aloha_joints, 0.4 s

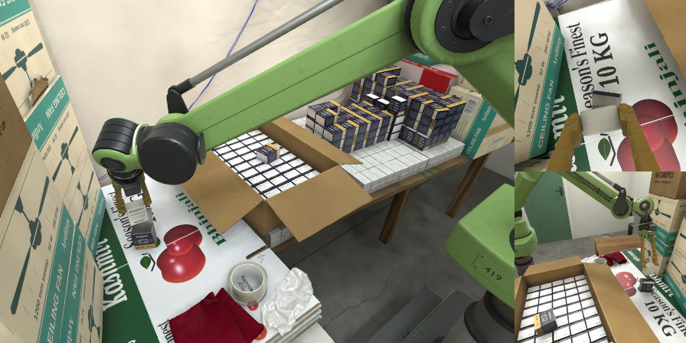R joints 40 54 120 -21 75 60, 736 -687 835, -4 -44 -90, -99 10 -1, 45. Torso joints 186. Camera 823 -48 1359, -47 -65 -59, -81 58 1
[0.690, 0.948, 2.090, -0.371, 1.309, 1.039, 0.46, 0.186]

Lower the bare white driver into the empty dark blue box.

[0.686, 1.019, 2.018, -0.425, 1.431, 1.320, 0.40, 0.186]
